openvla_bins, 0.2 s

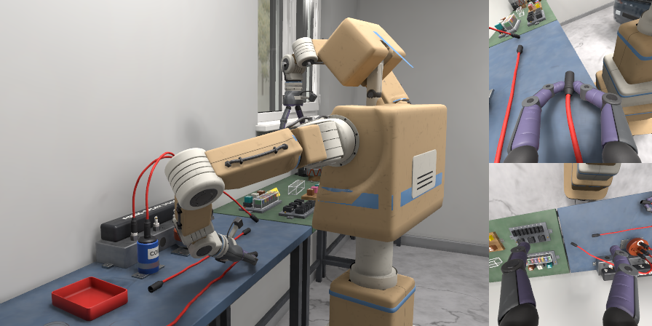R 168 -102 1503, 1 99 15, -63 12 -77, 126, tips 0 -74 146, 0 74 147. L 13 262 1218, 52 33 79, 73 30 -61, 9, tips 0 11 144, 0 -15 146. Base. Camera 465, 0 -99 -15

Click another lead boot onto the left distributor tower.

128 128 128 128 128 128 255 128 128 128 128 128 128 125 123 128 132 148 152 0 128 128 128 128 128 128 128 128 128
